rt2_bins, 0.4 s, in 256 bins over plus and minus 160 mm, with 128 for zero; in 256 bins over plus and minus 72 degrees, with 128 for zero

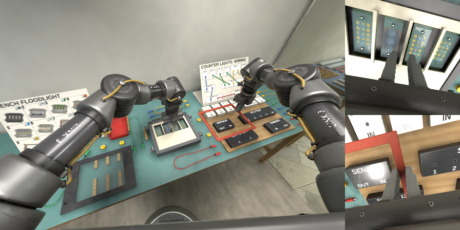R 666 -444 974, 0 0 -100, 30 -95 0, 13. L 583 -24 931, -1 0 -100, 29 -96 0, 20. Base. Camera 130 -4 1532, 67 -3 -74, -5 -100 0

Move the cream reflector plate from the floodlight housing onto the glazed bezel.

0 128 128 128 128 128 128 255 128 128 121 128 128 128 208 128 128 128
